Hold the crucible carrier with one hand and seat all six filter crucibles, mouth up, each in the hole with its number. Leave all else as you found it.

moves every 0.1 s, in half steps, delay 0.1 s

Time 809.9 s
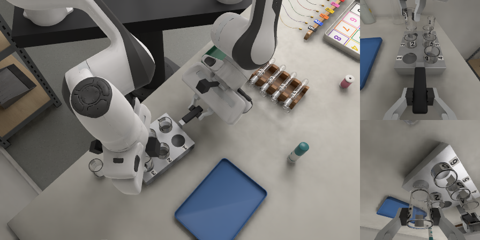C563 R481672312521598499507500600036e406589408 L511680347433547443435500576020e550567448

R500498500
hold
hold
hold
R498508500
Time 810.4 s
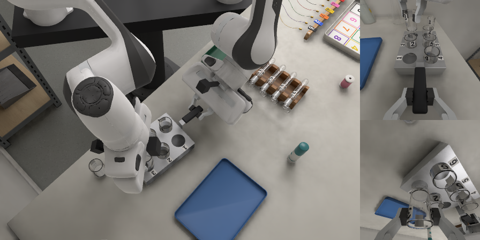C563 R481672312521598498507500600036e406589409 L511680348433547443435500576020e550567448

R498516500
R498518500
R500514500
R500518500
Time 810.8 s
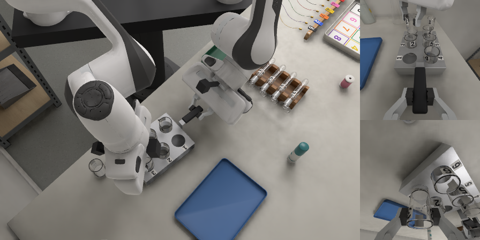C563 R481675312521598498507500600036e407590408 L511680348433547443435500576020e550567448

R500524500
R500528500
R500526500
R500524500
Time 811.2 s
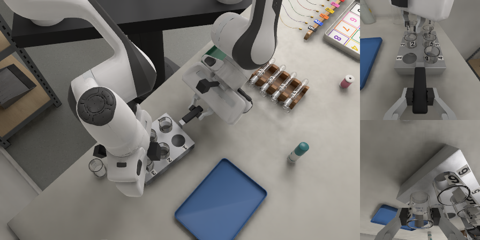C563 R481680312521598498507500600036e407592407 L511680348433547443435500576020e550567448

R500520500
R500510500
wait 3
R500502500500500500514
hold
hold
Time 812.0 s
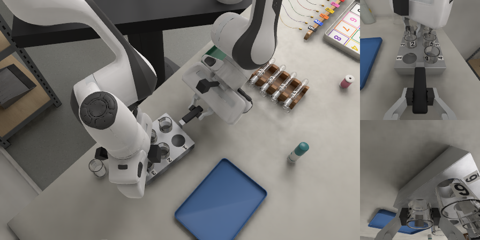C563 R481683312521598498507500600036e407594406 L511680348433547443435500576020e550567448

hold
hold
R500498500
R500494500
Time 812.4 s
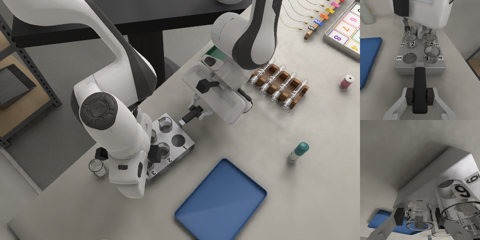C563 R481684312521598498507500600050e407594406 L511680348433547443435500576020e550567448

R500478500500498500500
R498462500500494500500
R494456499498484502500
R488466500497470506500
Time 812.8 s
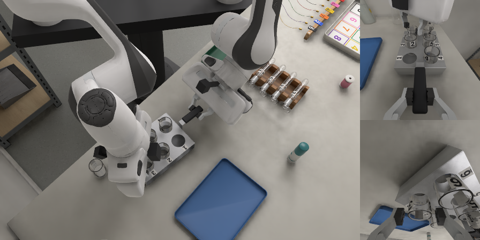C563 R481679312521598499505500600050e407592407 L511680348433547443435500576020e550567448

R480474500497464506500
R470480498497464506500
R464486497497464506500
R466492497499464506500
